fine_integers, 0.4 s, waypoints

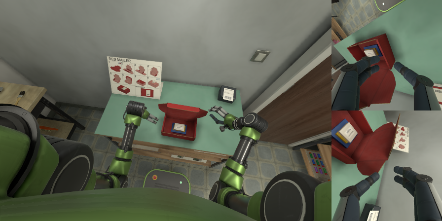R 516 -197 239, 58 73 -37, 28 25 93, 31, tips 0 -25 145, 12 24 147, -12 23 146. L 453 157 153, 12 -49 -86, 45 80 -39, 31, tips 0 25 146, 12 -24 146, -12 -23 147. Base. Camera 97 11 935, 48 8 -87, 17 -99 0
51615,-19730,23851,8426,21998,15185,3097,0,-2465,14532,1152,2354,14675,-1152,2331,14632,45284,15691,15292,6148,27584,-6819,3124,0,2491,14569,1151,-2364,14642,-1152,-2323,14664,0,0,0

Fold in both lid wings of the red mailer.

52365,-23040,23644,1295,25626,13348,3076,0,-2518,14513,1151,2392,14684,-1152,2423,14554,50165,20322,18455,10157,25298,-6702,3176,0,2517,14575,1152,-2392,14655,-1151,-2357,14673,30,4,2
